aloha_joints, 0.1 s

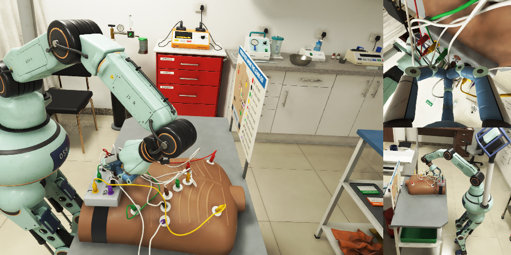R joints 33 53 66 -3 106 64, 359 -263 157, -68 33 -65, -22 -94 -24, 0, tips 0 -9 133, 7 3 131, -6 6 134. Torso joints 303. Base. Camera 538 -828 631, 5 86 -50, 100 -2 6
[0.568, 0.919, 1.147, -0.053, 1.842, 1.111, 0.00, 0.000, -0.009, 0.133, 0.007, 0.003, 0.131, -0.006, 0.006, 0.134, 0.303, 0.000, 0.000, 0.000]

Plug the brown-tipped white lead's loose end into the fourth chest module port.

[0.570, 0.914, 1.161, -0.054, 1.833, 1.110, 0.00, 0.000, -0.002, 0.128, 0.001, 0.001, 0.127, 0.003, -0.002, 0.126, 0.303, 0.000, 0.000, 0.001]
